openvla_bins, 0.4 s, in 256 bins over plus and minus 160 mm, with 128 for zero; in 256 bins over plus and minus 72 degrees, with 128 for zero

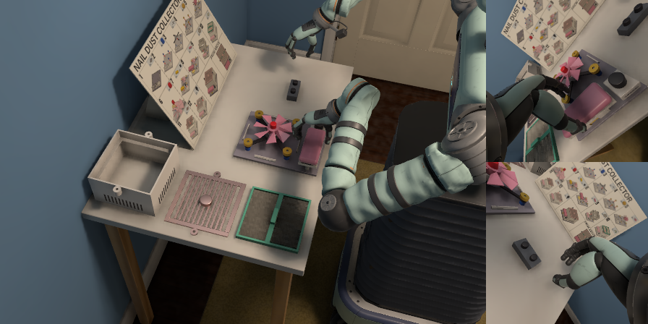R 173 -322 1622, -1 62 78, -100 1 -2, 30, tips 13 18 104, 20 60 105, 5 60 105. L 185 -64 1435, -1 67 75, 96 21 -17, 63, tips 12 -1 105, 20 -76 105, 5 -76 105. Base. Camera 1166, 1 -62 -78

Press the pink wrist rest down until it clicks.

128 128 128 128 128 128 94 128 128 128 128 128 128 128 128 128 128 127 127 128 128 128 196 128 127 128 128 128 128 128 128 128 128 128 128
